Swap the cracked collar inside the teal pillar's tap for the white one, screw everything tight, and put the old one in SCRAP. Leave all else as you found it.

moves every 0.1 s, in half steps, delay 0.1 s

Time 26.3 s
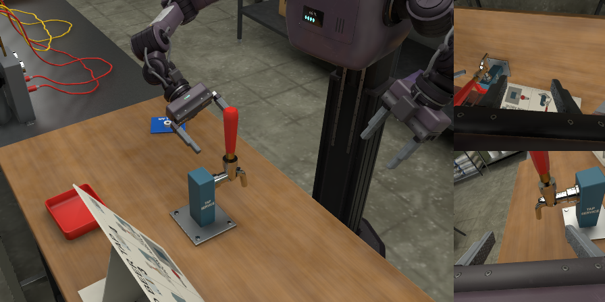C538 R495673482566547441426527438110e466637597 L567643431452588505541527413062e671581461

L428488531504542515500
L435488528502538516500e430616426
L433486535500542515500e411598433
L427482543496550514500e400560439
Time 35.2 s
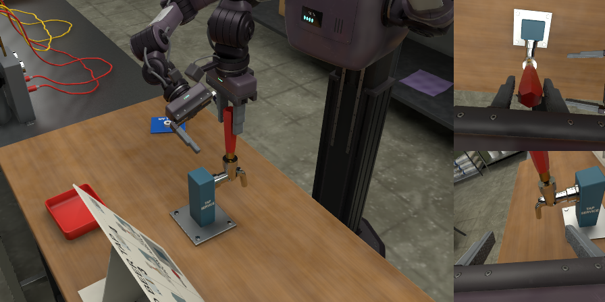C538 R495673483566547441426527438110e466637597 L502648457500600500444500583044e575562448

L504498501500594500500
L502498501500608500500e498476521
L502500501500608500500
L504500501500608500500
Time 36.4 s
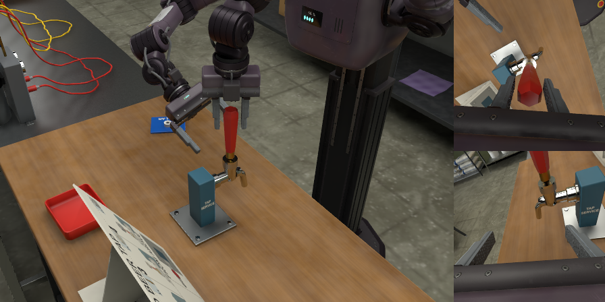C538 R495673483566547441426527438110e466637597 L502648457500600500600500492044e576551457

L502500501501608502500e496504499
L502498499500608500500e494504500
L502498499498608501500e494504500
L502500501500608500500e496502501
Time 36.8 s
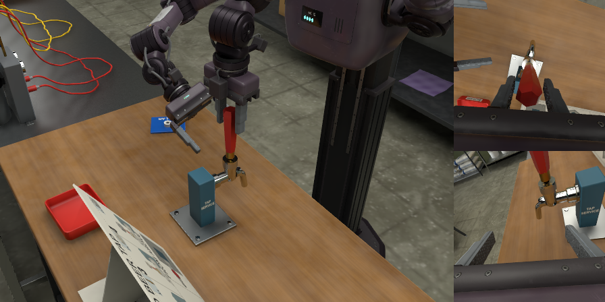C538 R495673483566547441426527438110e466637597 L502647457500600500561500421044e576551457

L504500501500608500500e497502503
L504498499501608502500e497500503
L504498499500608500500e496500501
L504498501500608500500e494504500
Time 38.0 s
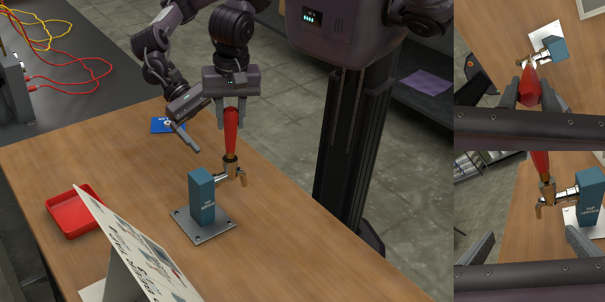C538 R495673483566547441426527438110e466637597 L502647457500600500400500493030e576549460

hold
hold
hold
hold
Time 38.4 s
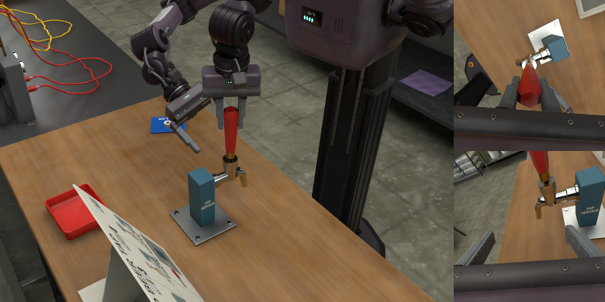C538 R495673483566547441426527438110e466637597 L502647457500600500400500493030e576549459

hold
L504498499
hold
L504498499500500500500
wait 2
L504498499500464500500
L504498501500428500500
L504498501500408500500
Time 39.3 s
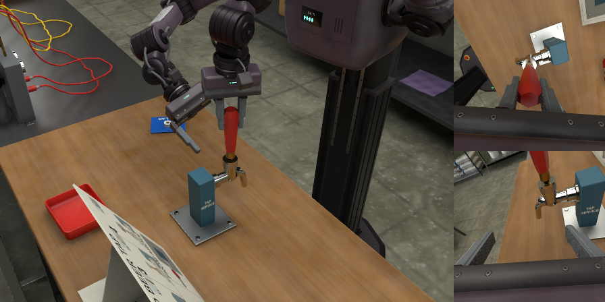C538 R495673483566547441426527438110e466637597 L502647457500600500403500474030e576550458

L504498499500396500500
L504498499500392500500
L504498501500392500500
L502498501500392500500
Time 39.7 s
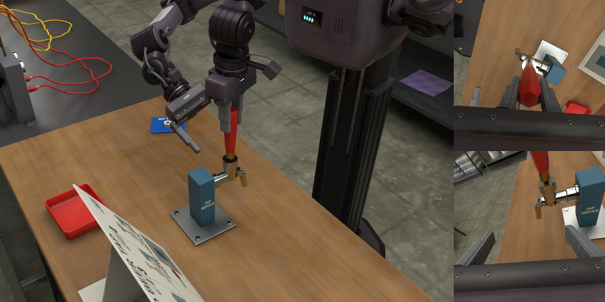C538 R495673483566547441426527438110e466637597 L502647457500600500450500413030e576555453

L502498499500392500500
L502498499498392501500
L504498499498392501500e497508497
L504498499498392501500e499498502
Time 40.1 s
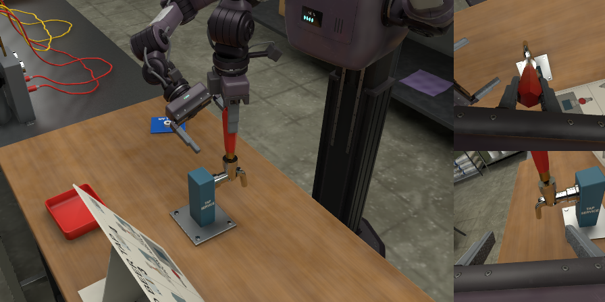C538 R495673483566547441426527438110e466637597 L502647457501600500531500405030e575561449

L504498499498392501500e497498503
L504498499498392501500e495496505
L504498499498392501500e495500504
L504498499498392501500e493498506
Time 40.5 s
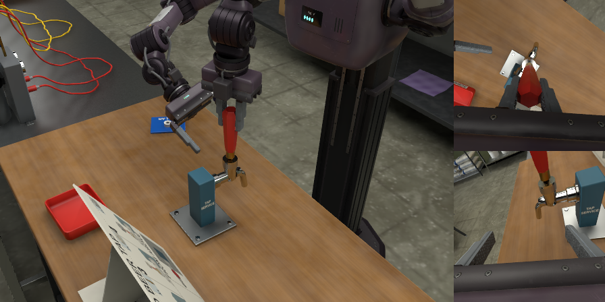C538 R495673483566547441426527438110e466637597 L502647457500600501591500459030e576560449

L503498497498392499500e493500504
L504498499498392499500e493502504
L504498499498392499500e492504502
L504498499498390499500e493502504
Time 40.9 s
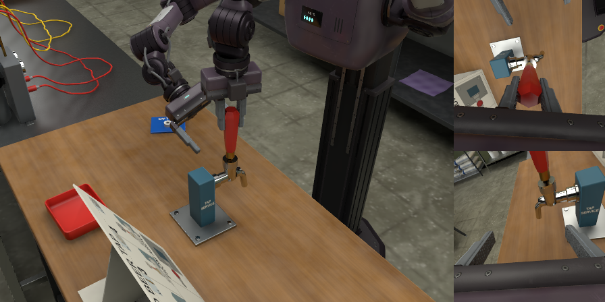C538 R495673483566547441426527438110e466637597 L502647457500600501592500540030e576560449

L504498499500390500500e493498506
L504498499498392501500e495502504
L504498499498392499500e493500504
L504498499500392500500e493500504
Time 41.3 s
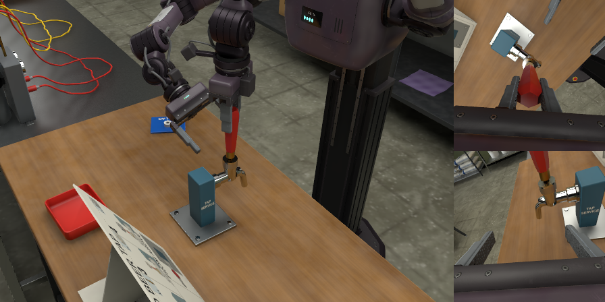C538 R495673483566547441426527438110e466637597 L502647457500600500531500595030e576560449

L504498499500394500500e495498504
L504498499498402501500
L504498501498418501514
L504498499500452500500
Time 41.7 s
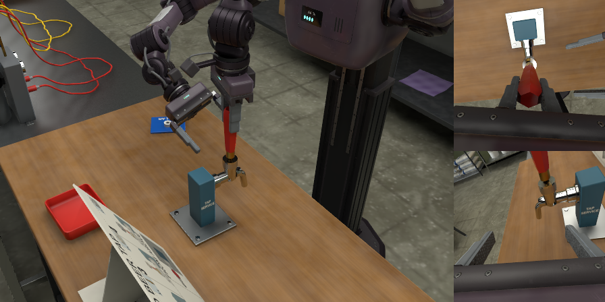C538 R495673483566547441426527438110e466636597 L502647457500600500456500590030e575561448

hold
hold
hold
hold
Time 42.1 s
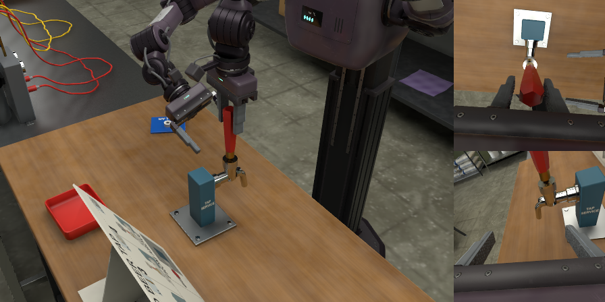C538 R495673483566547441426527438110e466636597 L502647456500600501444500583044e575562447

hold
hold
hold
L504498501500546500500e496486514
L504498501500592500500
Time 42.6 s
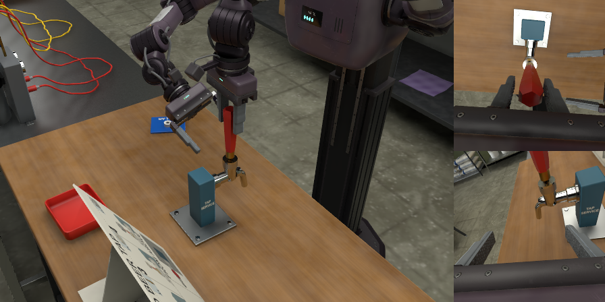C538 R495673483566547441426527438110e466636597 L502647457500600500449500586044e575562447

L502498501498606501500
L502500501500608500500e498478521
L504500499500608500500
L504498499500608500500
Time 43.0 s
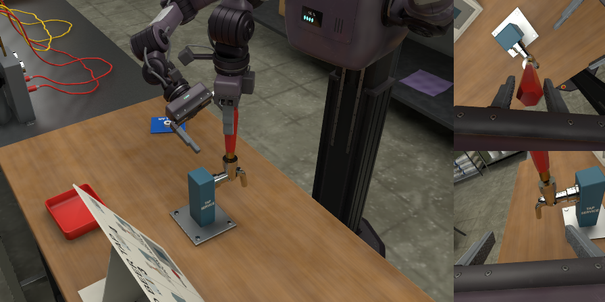C538 R495673483566547441426527438110e466637597 L502647457500600500528500596044e575557451

L504498499500608500500e498476523
L504498499501608502500
L502498501501608502500
L502498501500608500500e495494512
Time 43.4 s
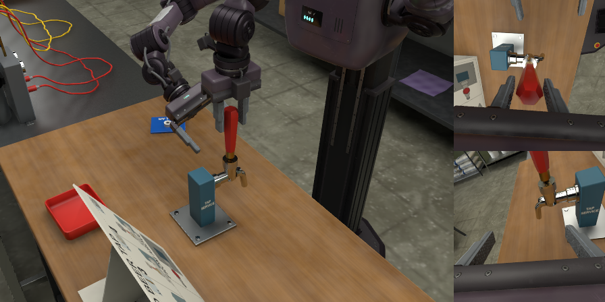C538 R495673483566547441426527438110e466636597 L502647457500600500590500544044e576552456

L504498499500608500500e494502502
L502500499500608500500e495506497
L504500499500608500500e495506497
L504498501501608502500e496504501
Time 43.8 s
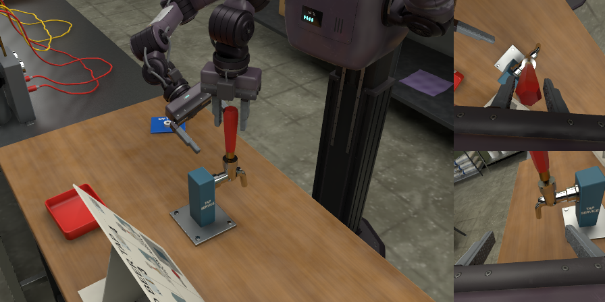C538 R495673483566547441426527438110e466637597 L502647457501600500593500462044e576551457

L502498501501608502500e496502501
L504498501500608500500e494502502
L502498501500608500500e495500504
L502498499500608500500e495500504
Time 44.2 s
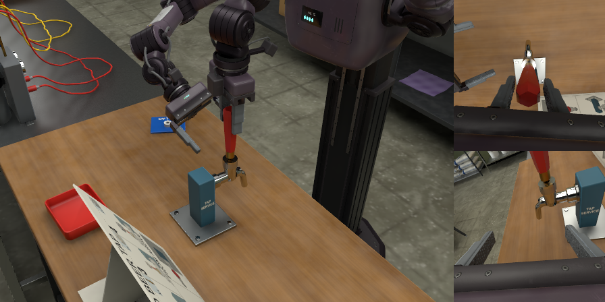C538 R495673483566547441426527438110e466637597 L502647457500600500534500406044e576550457

L504498499500608500500e496504499
L504500499501608502500e497506497
L504500501501608502500e496504499
L504498501500608500500e494502502
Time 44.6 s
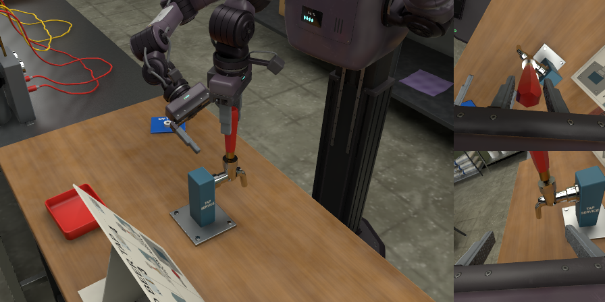C538 R495673483566547441426527438110e466637597 L502647457500600500453500412044e576550458

L502498501500608500500e494504500
L502500501500606500460
L502500499500586500460e494502502
L504498499500560500460
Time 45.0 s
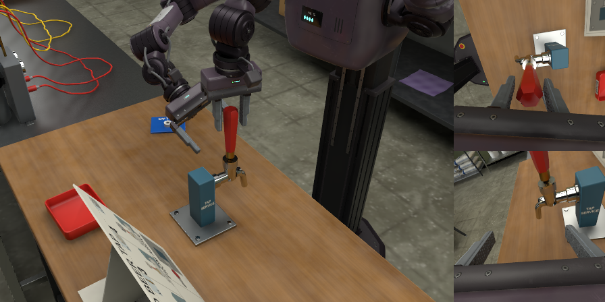C538 R495673483566547441426527438110e466637597 L502647457500600500404500473044e576550458

L504498499500532500500
L504498501500510500464
hold
L504498501500500500500
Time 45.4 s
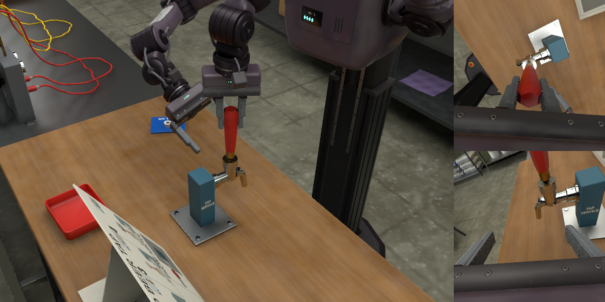C538 R495673483566547441426527438110e466637597 L502647457500600500400500493030e576549459

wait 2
L504498501500464500500
L504498501500428500500
L504498499502408499500
L504498499502396501500
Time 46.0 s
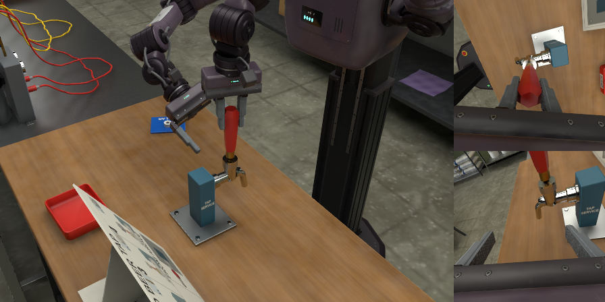C538 R495673483566547441426527438110e466637597 L502647457500600499406500467030e576551457

L502498501500392500500
L502498501498394501500
L502498499498392501500
L504498499501392502500
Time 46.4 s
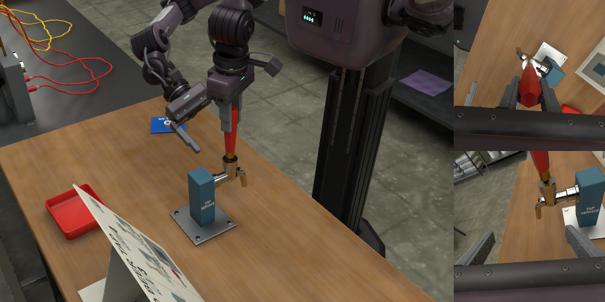C538 R495673483566547441426527438110e466636597 L502647457501600500459500409030e575557451

L504498499499392502500e498512492
L502498499498392501500e495502504
L502498499498392501500e493500506
L503498497498392501500e495496505
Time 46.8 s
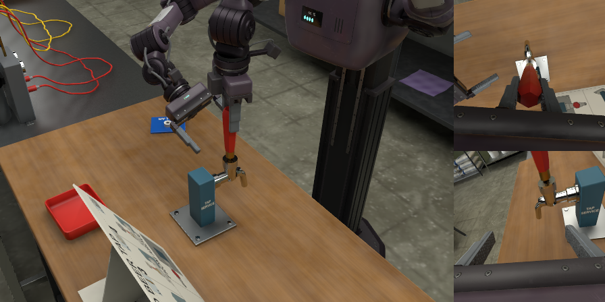C538 R495673483566547441426527438110e466637597 L502647457500600501541501409030e576560449

L503498497498392501500e494500502
L503498497498392499500e492502502
L503500497498392499500e492504502
L506500498498390499500e493500506
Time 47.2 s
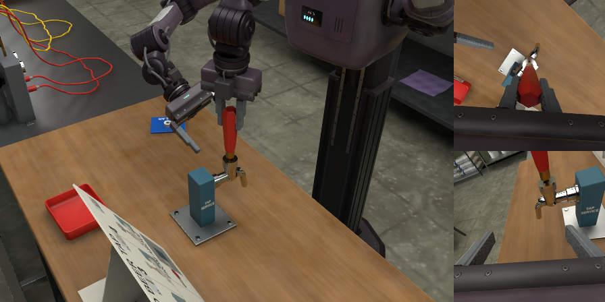C538 R495673483566547441426527438110e466636597 L502647457500600501595501469030e576560449

L506500498498392499500e493500506
L506500498498392499500e493498506
L506498498498392499500e491498507
L506498498498392499500e491502505
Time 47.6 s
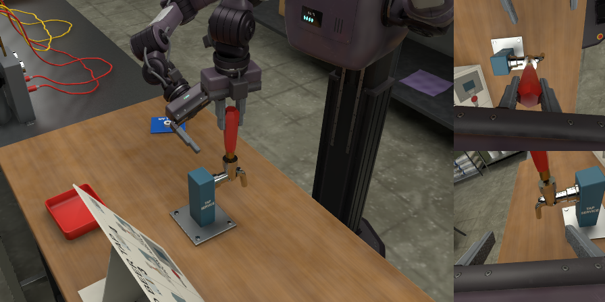C538 R495673483566547441426527438110e466637597 L502647457499600501587500550030e576560449

L506498498499392498500e491500507
L506498498499392498500e490504503
L506498500499392498500e491502505
L506498500499392498500e491500505
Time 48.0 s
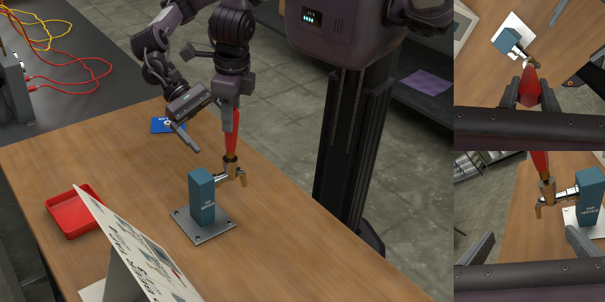C538 R495673483566547441426527438110e466637597 L502647457499600500521500598030e576560448

L506498500499402498500e491498507
L506500500499420498514
L506500500499454498500
L506500500499484498500
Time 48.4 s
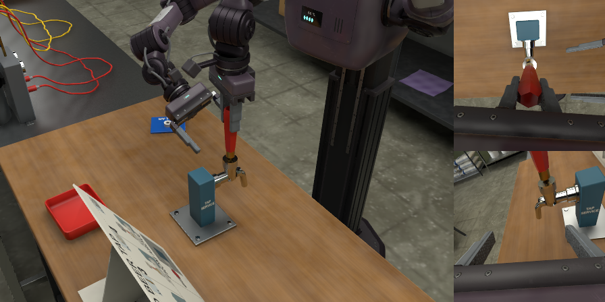C538 R495673483566547441426527438110e466637597 L502647457500600500450500587030e576560448

L504498501
hold
hold
hold
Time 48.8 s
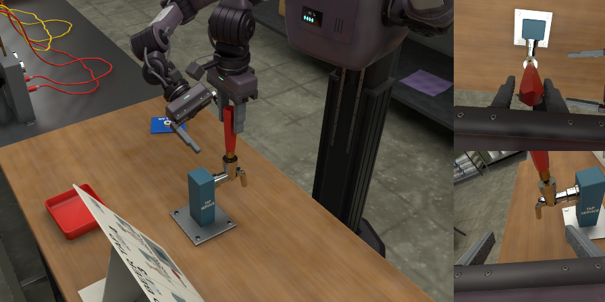C538 R495673483566547441426527438110e466637597 L502647457500600500444500583044e575561448

hold
L504500499501546502500e499488511
L502500499501592502500
L504498501500608500500
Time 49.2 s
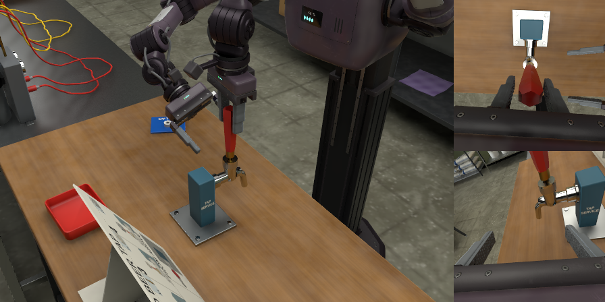C538 R495673483566547441426527438110e466637597 L502647457500600500457500590044e576559449

L504498501500608500500e496476522
L502498501500608500500
L502498501500608500500
L504500499500608500500e497480526
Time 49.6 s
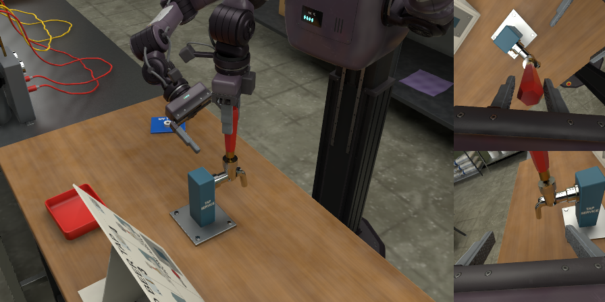C538 R495673483566547441426527438110e466636597 L502647457500600500538500593044e576554454

L504500499500608500500e497484519
L504498501500608500500e496494509
L504498499500608500500e497500503
L504498499500608500500e496504499
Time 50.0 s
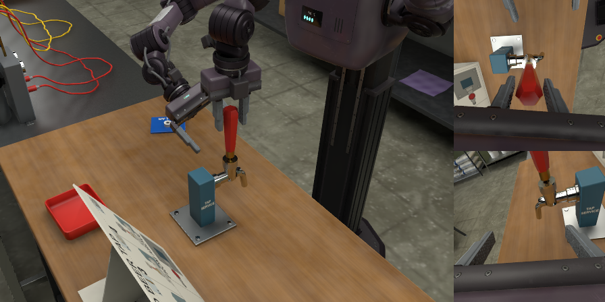C538 R495673483566547441426527438110e466637597 L502647457500600500594500534044e576550457

L502498499501608502500e497506497
L502498501501608502500e497500503
L504498501500608500500e495500504
L504498501500608500500e494504500
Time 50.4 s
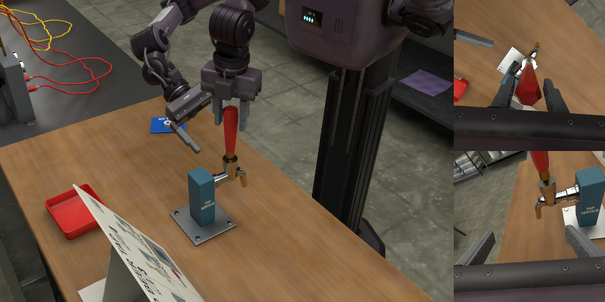C538 R495673483566547441426527438110e466637597 L502647457500600500588500453044e576550458

L502500501500608500500e494504500
L502500499501608502500e496502501
L502498499501608502500e496504499
L504498501500608500500e496504499
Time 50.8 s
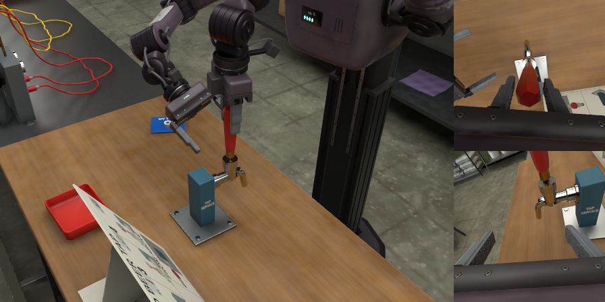C538 R495673483566547441426527438110e466637597 L502647457500600500524500403044e576550458

L504498501500608500500e494502502
L504500499500608500500e494502502
L502500499500608500500e494502502
L502498501500608500500e495502504
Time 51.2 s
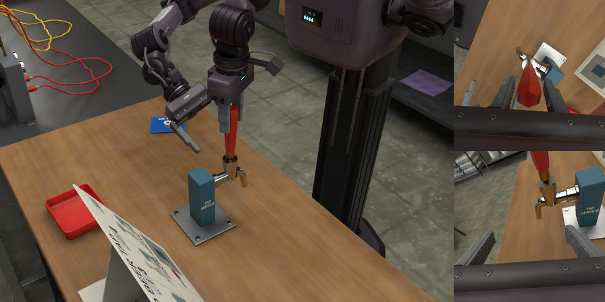C538 R495673483566547441426527438110e466637597 L502647457500600500444500417044e576550458

L504498501500604500460e497502503
L504500501500586500460
L504500499500562500460
L504498499500532500500
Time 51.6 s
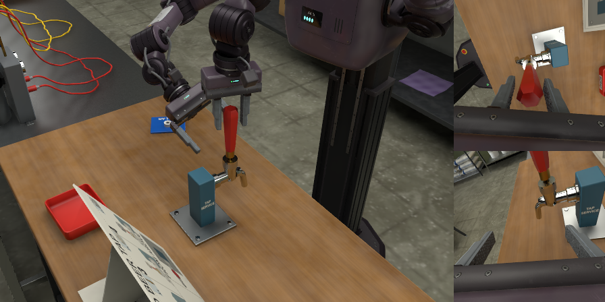C538 R495673483566547441426527438110e466637597 L502647457500600500402500479044e576549459

L502498501500510500462
hold
hold
hold
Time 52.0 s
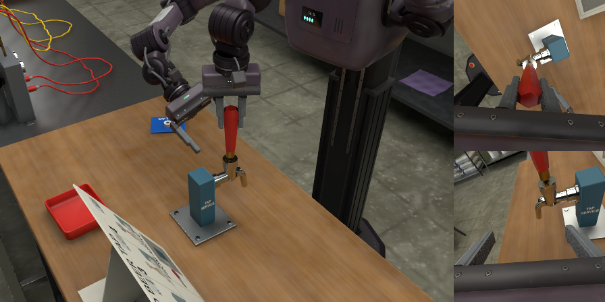C538 R495673483566547441426527438110e466637597 L502647457501600500400501494030e576549460

hold
L504498499501464502500
L504498499501428502500
L502498499501408502500
L502498499501396502500
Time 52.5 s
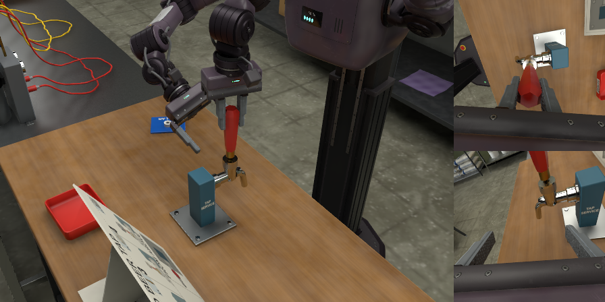C538 R495673483566547441426527438110e466637597 L502647457500600500409500458030e576550458

L502498499501392502500
L502498499498392501500
L502498499498392501500
L502498499499392502500
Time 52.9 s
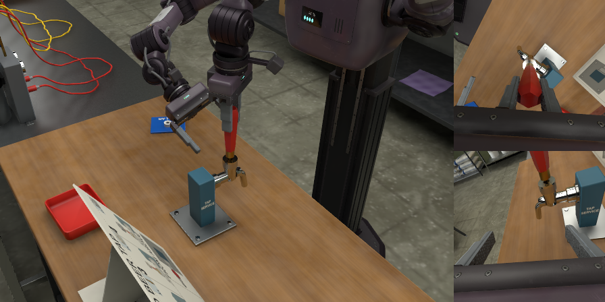C538 R495673483566547441426527438110e466637597 L502647457501600501469501405030e576556452

L504498499499392502500e496520485
L503498497498392501500e495506497
L503498497498392501500e494502502
L504498499498392499500e493500504
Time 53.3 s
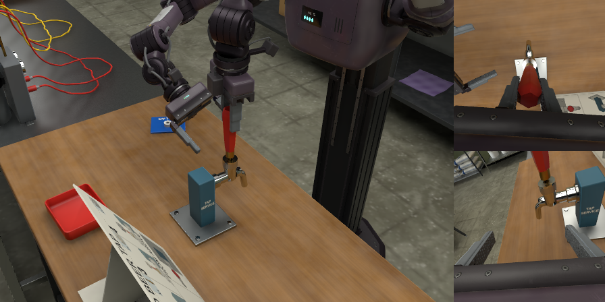C538 R495673483566547441426527438110e466637597 L502647457500600501550501413030e576560449

L504498499498392499500e493498506
L504498499498392499500e493500506
L506498498498392499500e493498506
L506498498498392499500e493500504
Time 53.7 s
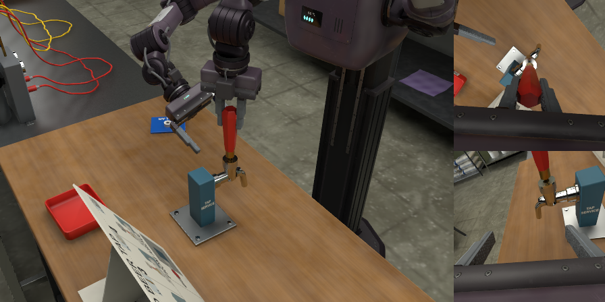C538 R495673483566547441426527438110e466637597 L502647457500600501598501479030e576560449

L506498498498392499500e493498506
L506498498498390499500e491502505
L506498498499390498500e491502505
L504498499499392498500e491500507
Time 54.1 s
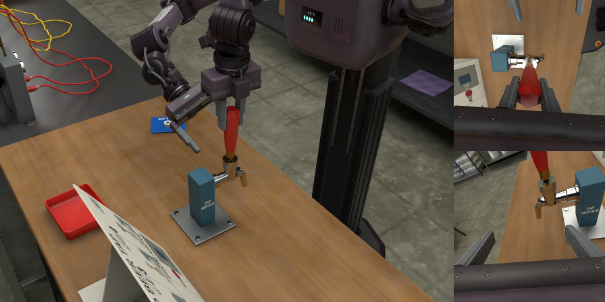C538 R495673483566547441426527438110e466637597 L502647457499600500581500559030e576560449

L504498501499392498500e491502505
L506498500498392499500e493498506
L506498500499392498500e493500504
L506498498499394498500e493500504
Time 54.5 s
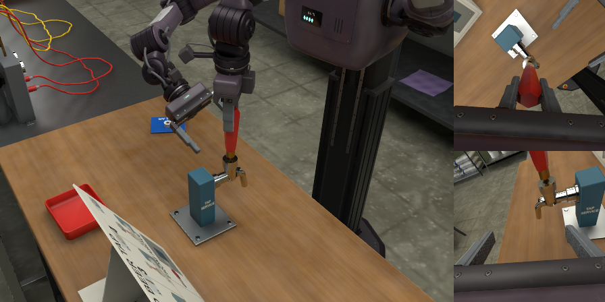C538 R495673483566547441426527438110e466637597 L502647457500600500511500599030e576560449

L504498499499402498500
L504498501499418498514e491514496
L506498500500452500500
hold
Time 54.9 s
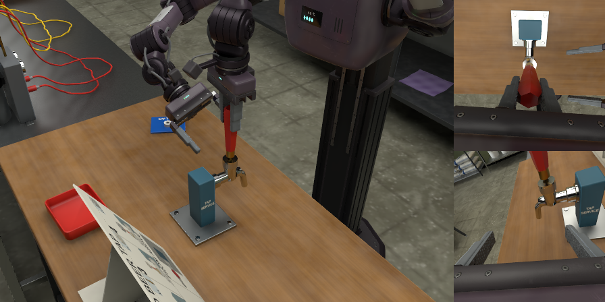C538 R495673483566547441426527438110e466637597 L502647457500600500446500584030e575561448

hold
hold
hold
L502500499
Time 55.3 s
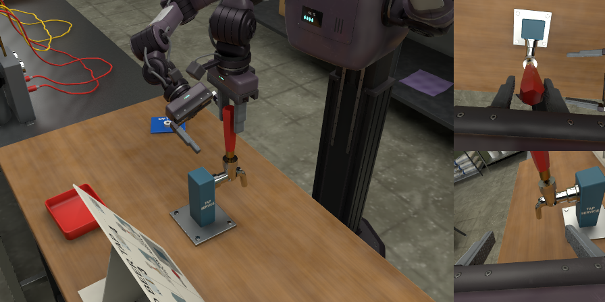C538 R495673483566547441426527438110e466637597 L502646457500600500444499583044e576561447

hold
hold
hold
L502498501500546500500
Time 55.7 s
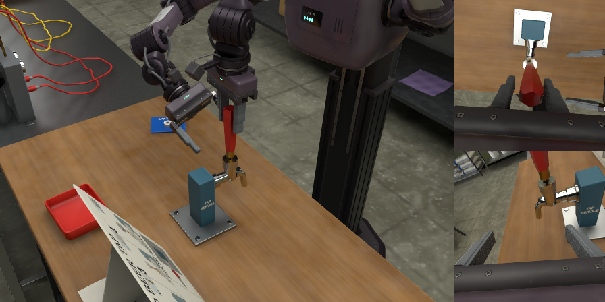C538 R495673483566547441426527438110e466637597 L502647457500600500444500583044e576561448

L502498501500592500500e495480518
L504498501498606501500
L504498501498608501500
L504500501500610500500e496478524
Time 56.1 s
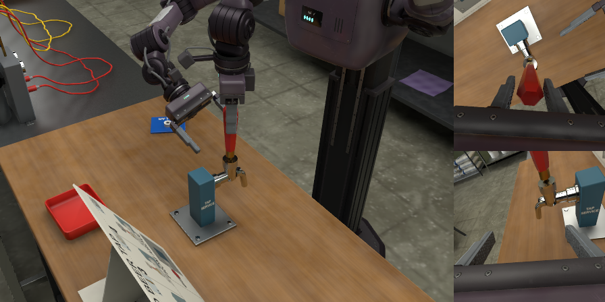C538 R495673483566547441426527438110e466636597 L502647457500600500507500600044e576558450

L504500499500608500500
L502498499500608500500
L502498501500608500500e497478526
L504498501500608500500e496486516
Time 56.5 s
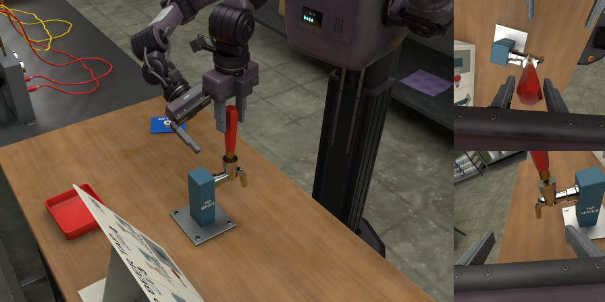C538 R495673483566547441426527438110e466637597 L502647457500600500579500561044e576553455

L504498501500608500500
L504500499501608502500e497498505
L504498499500608500500e497506497
L502498499500608500500e495508495
